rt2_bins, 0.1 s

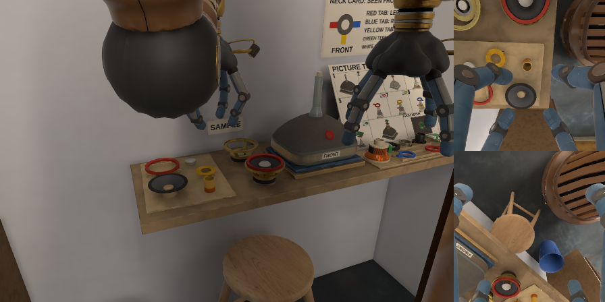R 315 -264 973, 0 0 -100, 0 100 0, 195, tips 0 -110 179, 109 0 179, 0 109 179, -109 0 179. L 573 21 968, 0 1 -100, -75 -66 -1, 80, tips 0 55 179, 45 0 179, 0 -45 179, -45 0 179. Camera -91 261 1180, 85 -36 -39, -40 -92 -2

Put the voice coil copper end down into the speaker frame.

0 128 128 128 128 128 128 0 128 128 128 128 128 128 128 128 128 128 128 128 128 128 128 127 128 128 170 128 125 128 128 128 128 128 128 128 128 128 128
